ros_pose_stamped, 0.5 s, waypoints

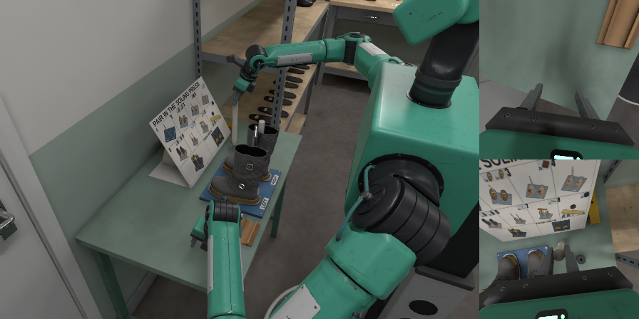R 620 -444 250, 36 1 -93, 2 -100 0, 21. L 477 134 76, 30 -8 -95, -95 -5 -30, 67. Base. Camera 198 667 906, 26 -73 -63, -93 -36 4
right_pose: {position: {x: 0.6204, y: -0.4439, z: 0.2502}, orientation: {x: -0.983, y: -0.011, z: -0.181, w: 0.001}}
right_gripper: {position: 0.0214}
left_pose: {position: {x: 0.4771, y: 0.1344, z: 0.0757}, orientation: {x: -0.712, y: 0.684, z: -0.137, w: 0.076}}
left_gripper: {position: 0.0669}
base: {forward: 0.0000, left: 0.0000, turn_left: 0.000}

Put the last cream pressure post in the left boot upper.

right_pose: {position: {x: 0.5852, y: -0.3444, z: 0.4020}, orientation: {x: -0.983, y: -0.007, z: -0.184, w: -0.002}}
right_gripper: {position: 0.0004}
left_pose: {position: {x: 0.4769, y: 0.1347, z: 0.0757}, orientation: {x: -0.712, y: 0.684, z: -0.138, w: 0.075}}
base: {forward: 0.0002, left: 0.0001, turn_left: 0.000}
